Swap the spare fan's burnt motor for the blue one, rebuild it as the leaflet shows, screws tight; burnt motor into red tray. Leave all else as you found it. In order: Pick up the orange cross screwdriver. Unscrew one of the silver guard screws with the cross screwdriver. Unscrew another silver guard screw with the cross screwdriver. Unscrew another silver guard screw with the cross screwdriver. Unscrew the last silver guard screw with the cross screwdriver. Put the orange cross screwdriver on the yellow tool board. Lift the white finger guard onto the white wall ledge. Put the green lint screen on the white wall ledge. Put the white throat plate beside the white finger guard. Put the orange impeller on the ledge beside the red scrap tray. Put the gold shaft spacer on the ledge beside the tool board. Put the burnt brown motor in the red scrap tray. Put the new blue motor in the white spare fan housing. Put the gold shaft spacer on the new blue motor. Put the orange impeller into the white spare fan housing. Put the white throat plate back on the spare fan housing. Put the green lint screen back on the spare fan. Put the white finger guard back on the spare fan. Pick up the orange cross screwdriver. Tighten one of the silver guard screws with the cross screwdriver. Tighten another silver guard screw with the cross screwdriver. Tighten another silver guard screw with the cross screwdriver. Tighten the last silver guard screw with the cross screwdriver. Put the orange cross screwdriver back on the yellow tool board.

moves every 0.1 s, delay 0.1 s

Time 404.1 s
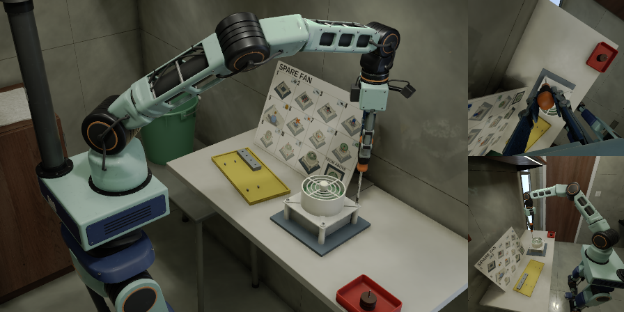C533 R581676536501600500496500400029e503593497

R500500500500467500500e502506490
R500501500500489500500
R500500500
hold
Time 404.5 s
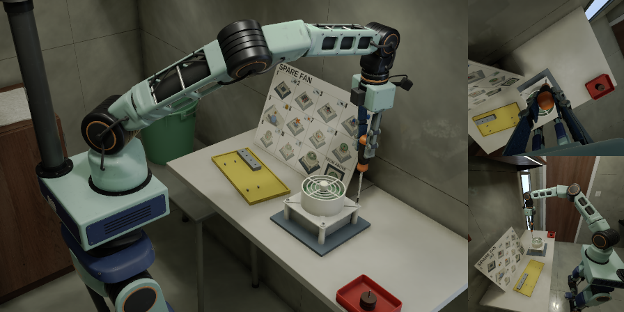C533 R581676536501600501536500407029e504596493

R500500500
R500504500
R500507500500504500500
R500506501500524500500
R500502500500547500500
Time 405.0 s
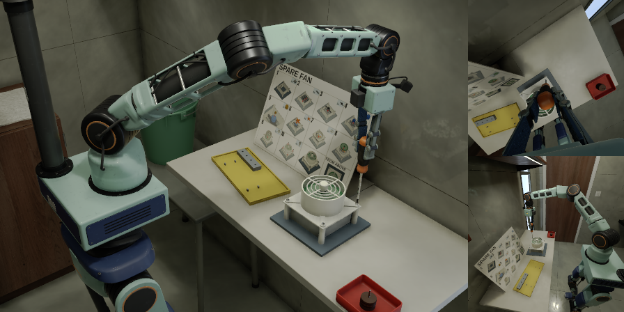C533 R581677536501600501534500406029e504596493

R500502501500557500500
R500502501500559500500
R500502501500559500500
R500502501500559500500
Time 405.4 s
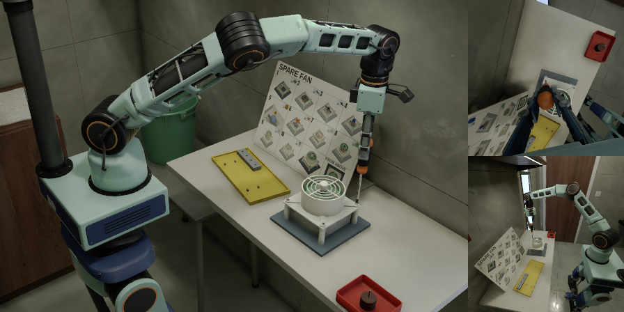C533 R581677536500600500457501410029e503593498

R501502501500560500500
R501502500500559501500e500499511
R501502500500559501500
R500502500500560500500
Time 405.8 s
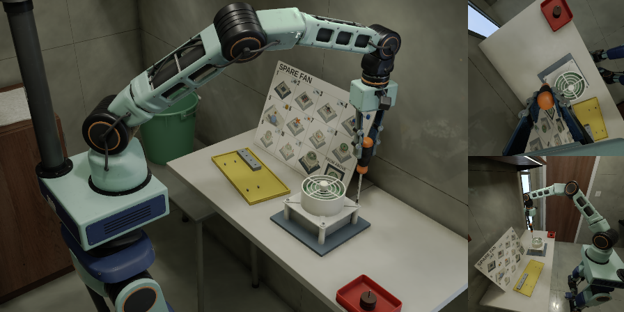C533 R581677537499600500403499476029e502591504

R499502501499559500500
R500502501499559501500
R500502500500560501500
R500502500500559500500e498498507
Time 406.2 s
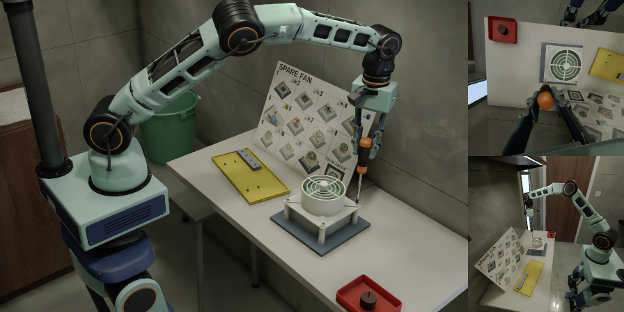C533 R582678537499600500421499561029e501589509

R499502500500560500500
R500502500501560501500
R500502500501560501500
R500502501500560500500
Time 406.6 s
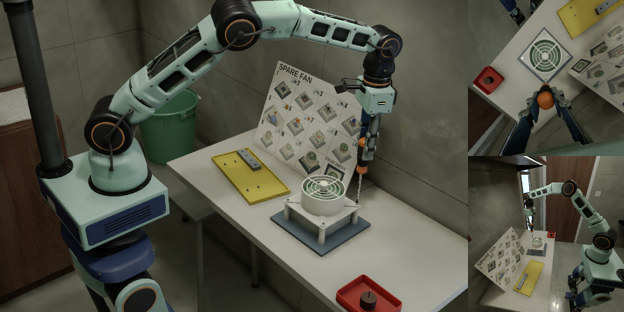C533 R582678536499600502499498600029e499588512

R499502501500560500500
R500502501500559500500
R500502501500559500500
R500502501500559500500
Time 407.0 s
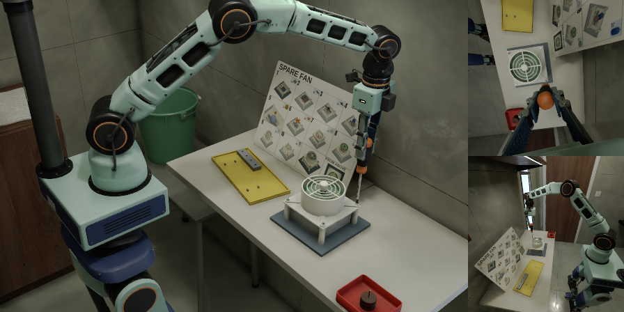C533 R581678536500600502578499563029e498586518

R500502501500560500500
R500502501500560500500
R499502501500560500500e496498511
R499502501500560500500
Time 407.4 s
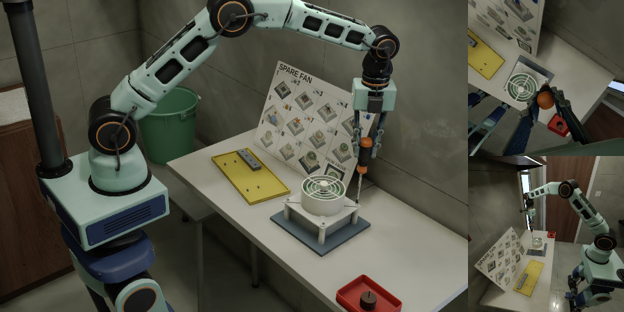C533 R581678536500600502598500479029e496586524

R500502501500559500500
R500501501500554500500
R500498501500531500500
R500495501500503500500
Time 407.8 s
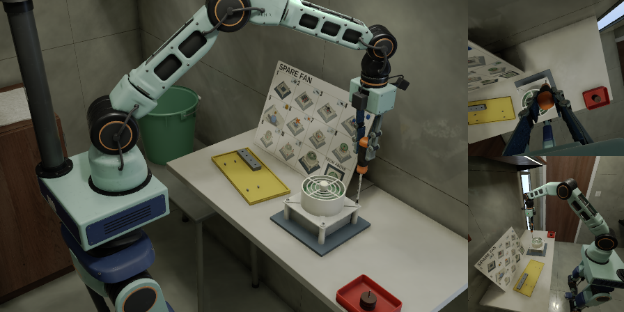C533 R581678536501600501547500412029e495586529

R500494500500474500500
R500497500500452500500
R501499499500443500500
R501500499500443500500
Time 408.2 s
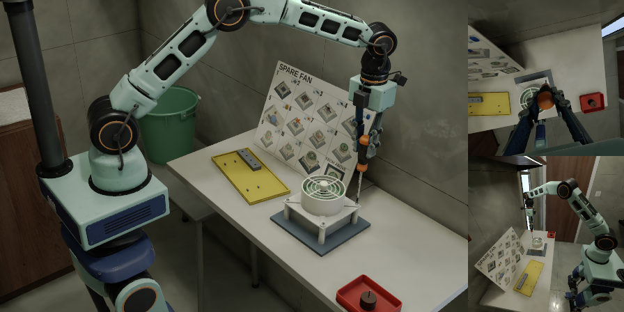C533 R581676537501600501572500431029e495585527

R500500500500443500500
R500500500500442500500e503500484
R500499500500442500500
R500500499500442500500
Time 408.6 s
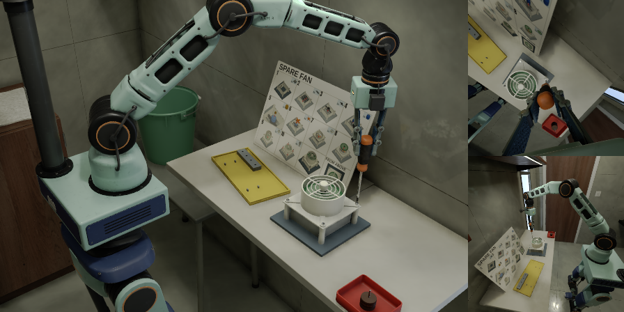C533 R581676536501600502599499512029e496585521

R500500500500442500500
R501500501500442500500
R501499501500442500500
R500500500500442500500
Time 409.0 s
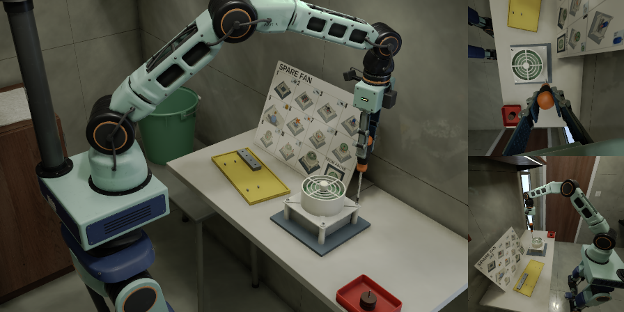C533 R581676536499600502553498584029e498586516

R499500500500442500500
R500500500500442500500e504505487
R500500500500442500500
R500500500500442500500
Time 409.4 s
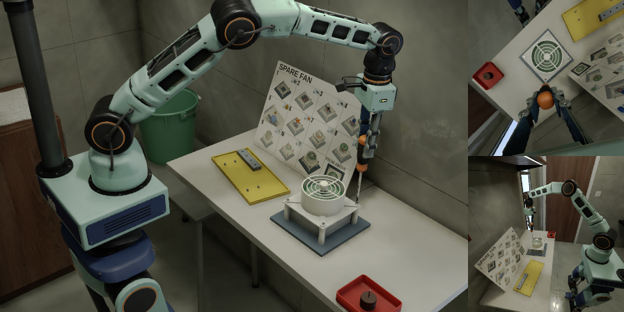C533 R581676537498600502468498595029e500588512

R500499500500442500500
R500500500500441500500
R500500500500441500500
R499500500500442499500
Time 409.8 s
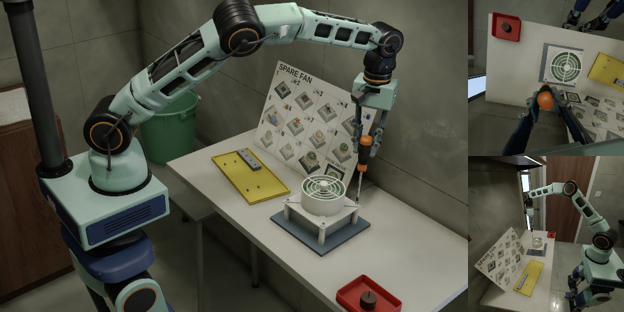C533 R581676537498600500406498535029e501590507

R499500500500443499500e501502487
R499500500499442500500
R500500500500442500500
R500500500500441500500
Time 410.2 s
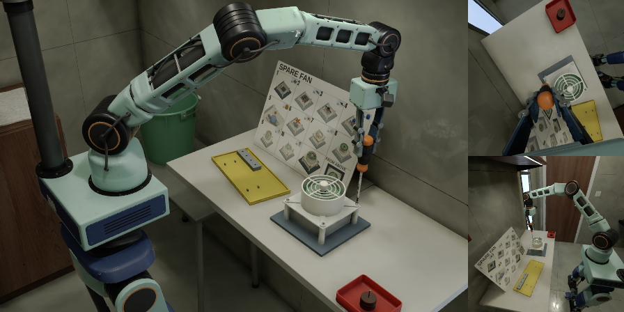C533 R581676536500600499413500450029e502591502

R500499499500442500500
R499500500500442500500e504508485
R500501500500442500500
R500500499500447500500
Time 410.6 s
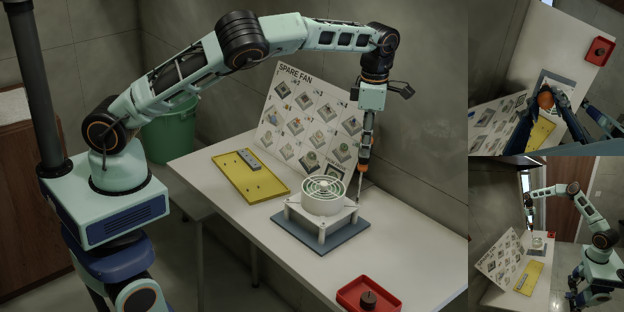C533 R581676536501600500485500401029e503593497

R500500500500466500500
hold
hold
R500499500500500500500
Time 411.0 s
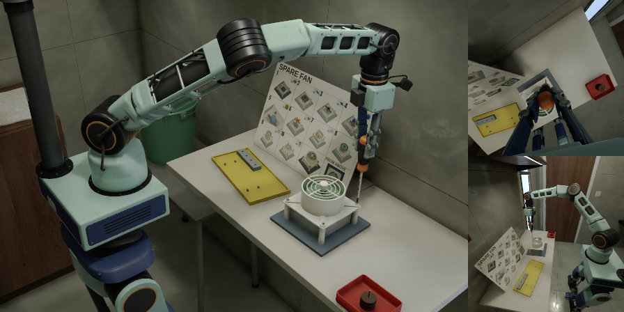C533 R581676536501600501536500407029e503595494

hold
R499500500
R499504500
R500507500500504500500
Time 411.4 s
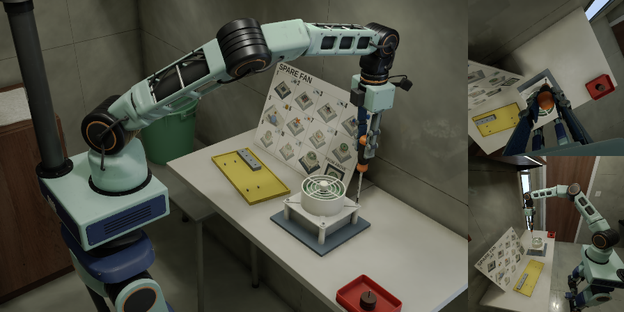C533 R581676536501600501536500407029e503595494

R500505500500524500500
R500502500500547500500
R500502501500557500500
R500502501500559501500
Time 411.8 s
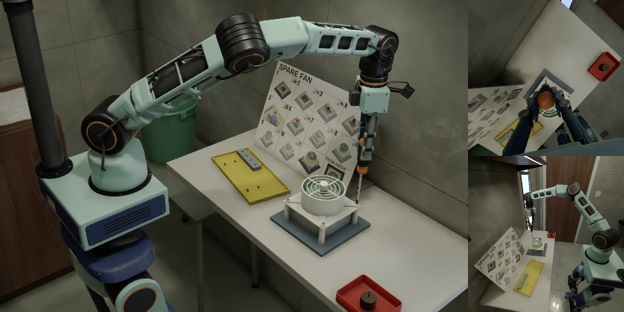C533 R581677536501600500490501401029e503594496

R500502501500559501500
R500502501500559500500e499497510
R500502501500560500500
R501502500500559500500
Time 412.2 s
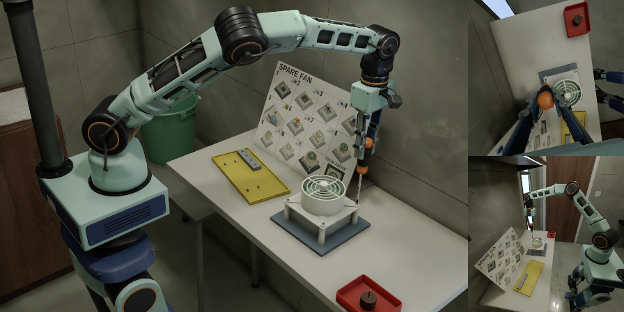C533 R581678537500600500416500446029e502591501

R501502500500560501500
R500502500500559501500
R500502501500559500500
R499502501500559500500
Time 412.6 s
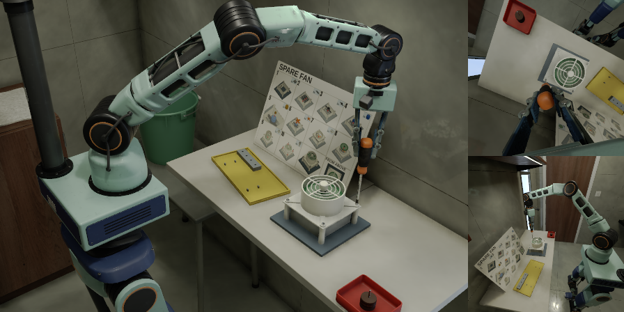C533 R582678536499600501405499532029e501590506

R500502501500559501500
R500502500500559501500
R500502500500559501500e498498508
R499502501500559500500
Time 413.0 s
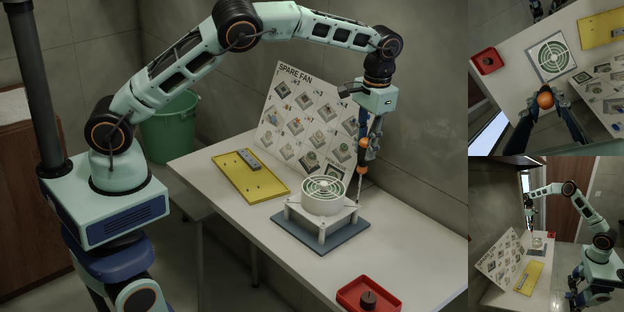C533 R582678536499600501466498594029e500588512

R499502501500559500500
R500502501500559500500
R500502500501559501500
R500502500501559500500
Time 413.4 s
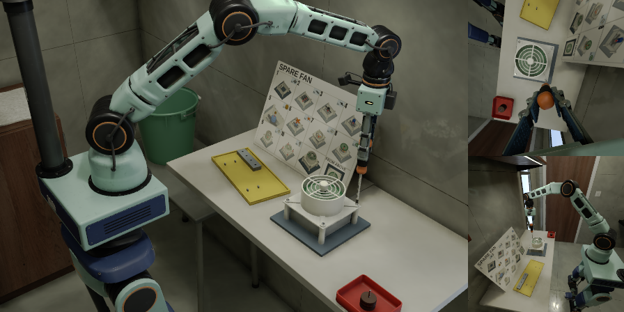C533 R581678536499600502553499585029e498587516

R500502501500558500500
R500502501500559500500
R500502501500559500500e496498510
R499502501500559500500
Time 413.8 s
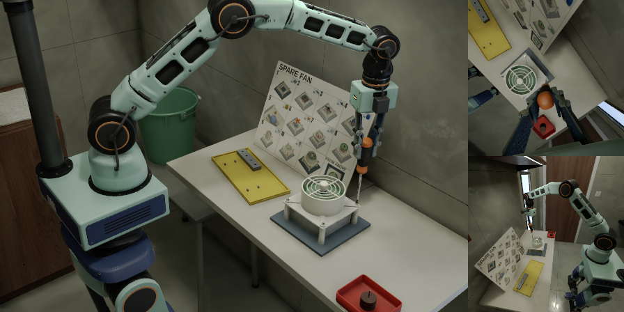C533 R581678536500600502599499512029e497586521

R499502501500558500500
R499502501500559500500
R500502501500559500500
R500501501500554500500
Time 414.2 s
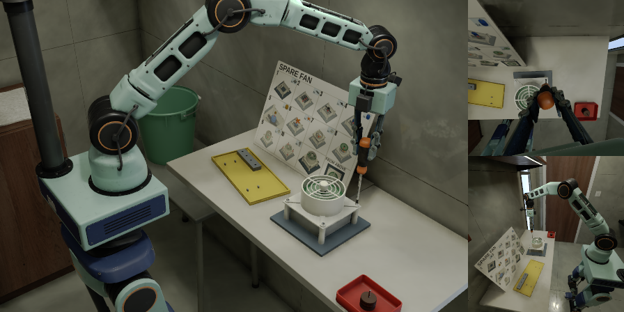C533 R581678536502600501571500429029e495585527

R500498501500530500500
R500495501500502500500
R500494500500473500500
R500497499500452500500
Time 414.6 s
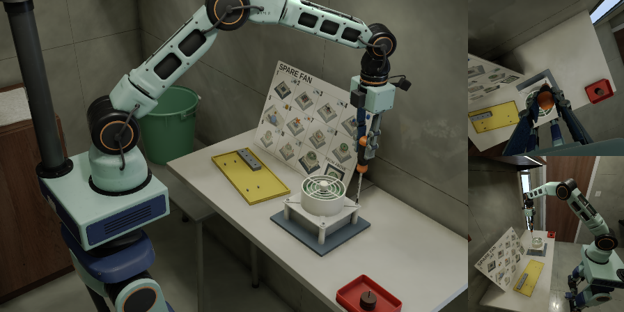C533 R581677537501600500549500413029e495586530

R500499499500444500500
R500500500500442500500
R500500500500442500500e504500483
R501500500500442500500
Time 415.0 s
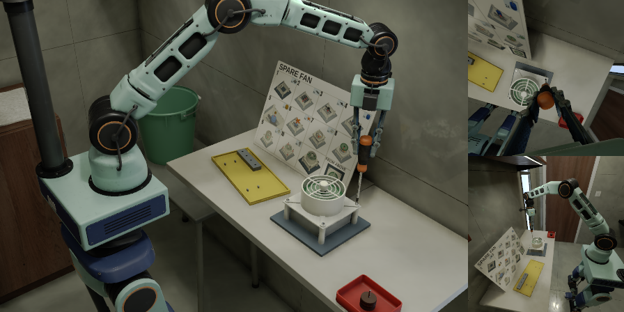C533 R581677537501600502598499479029e495585525

R501499499500442500500
R500500500500442501500
R500500500500443500500
R501500500500442500500
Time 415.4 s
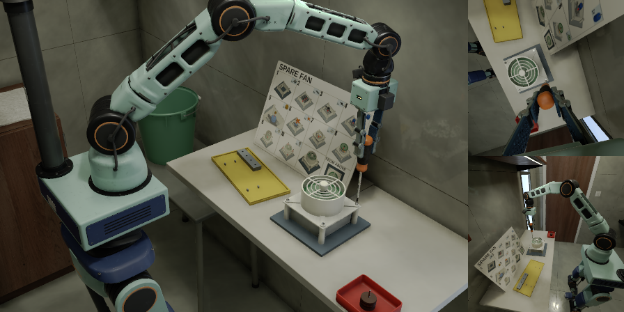C533 R581676536499600502578499562029e497586519

R500499500500442500500
R500500501500442500500
R500501501500441500500
R500500500500442500500e504504487
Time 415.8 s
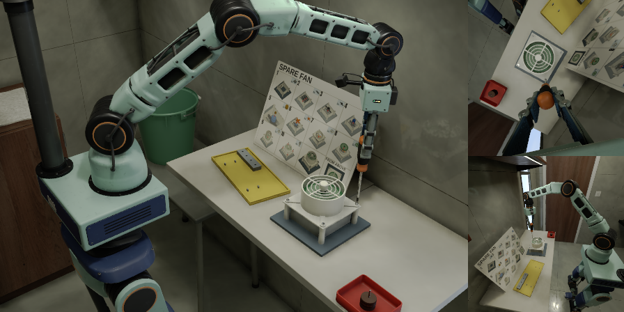C533 R581676537499600502501498600029e499587515

R500500500500442500500
R500499500500442500500
R499500501500442500500
R499500501500442500500
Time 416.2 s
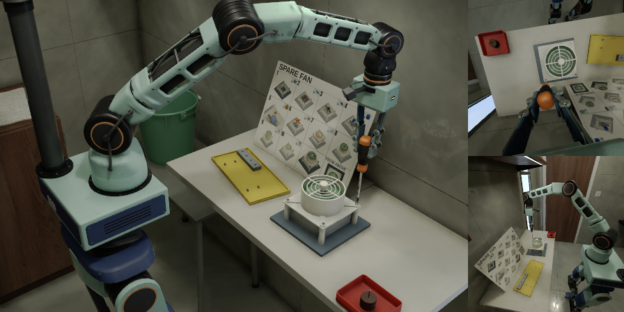C533 R582676537498600501423498564029e500589510

R500500500500442500500
R500500500500442500500
R500500500500442500500e502504486
R499500500500441500500
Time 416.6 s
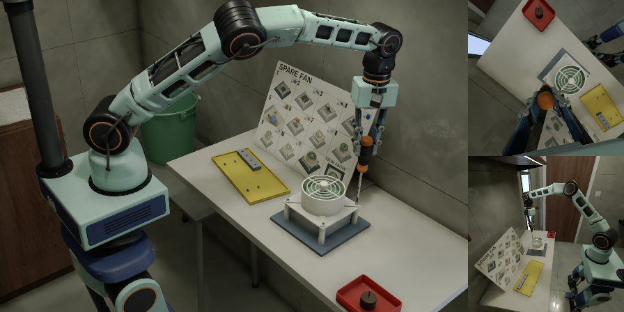C533 R581676537499600500402499480029e501590506

R499500499500442500500
R499500500500442500500
R500499500500442500500
R500500500500442500500
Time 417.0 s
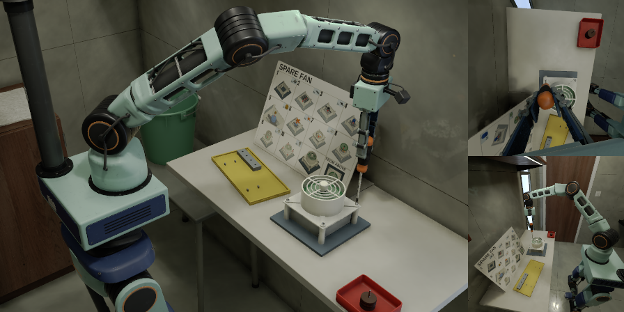C533 R581676537500600500454500411029e502592500

R500500500501442500500e503508485
R500500500501445500500
R500500499500466500500
R499500500500489500500
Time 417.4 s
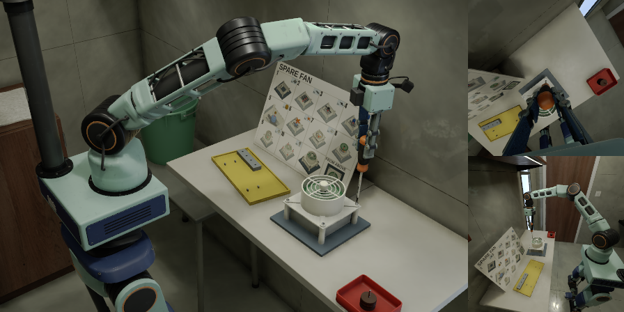C533 R581676536501600501532501405029e503595495

R499499501500498500500
R500499500
hold
R500501500
